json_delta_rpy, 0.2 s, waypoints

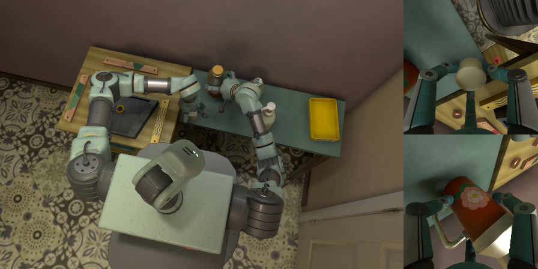R 576 -32 69, 46 51 -73, 48 54 69, 82, tips 0 -44 145, 45 26 147, -44 24 146. L 444 66 38, 0 0 -100, -100 9 0, 46, tips 0 32 146, 27 -16 146, -25 -15 146. Base. Camera -32 -98 1238, 30 8 -95, 20 -98 -1

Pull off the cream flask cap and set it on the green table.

{"right": {"position": {"x": -0.9, "y": 0.3, "z": -6.0}, "rotation": {"roll": 0.3, "pitch": -0.1, "yaw": 0.0}, "grip": 0.47, "thumb": {"thumb_x": 0.0, "thumb_y": 7.2, "thumb_z": 0.1}, "index": {"index_x": -27.0, "index_y": -15.1, "index_z": -6.0}, "middle": {"middle_x": 27.0, "middle_y": -12.1, "middle_z": -6.0}}, "left": {"position": {"x": -0.8, "y": -0.1, "z": -11.7}, "grip": 0.22, "thumb": {"thumb_x": 0.0, "thumb_y": -32.0, "thumb_z": -15.2}, "index": {"index_x": -38.4, "index_y": 24.5, "index_z": -26.0}, "middle": {"middle_x": 36.0, "middle_y": 20.9, "middle_z": -24.8}}}
